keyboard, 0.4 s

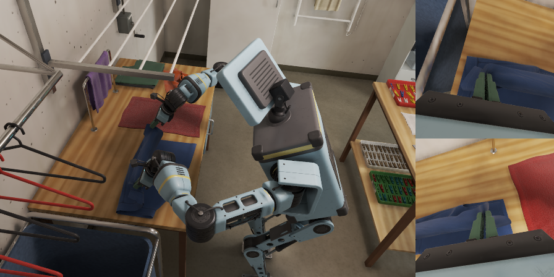R -198 1036 1175, -56 83 7, 13 1 99, 6. L -229 1089 853, -56 83 6, 12 1 99, 4. Base. Camera 1994, 4 69 73, 100 -6 0

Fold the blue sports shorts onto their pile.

R> d50 f9 s6 i1 j11 L> d15 f5 s2 i1 j10 x3
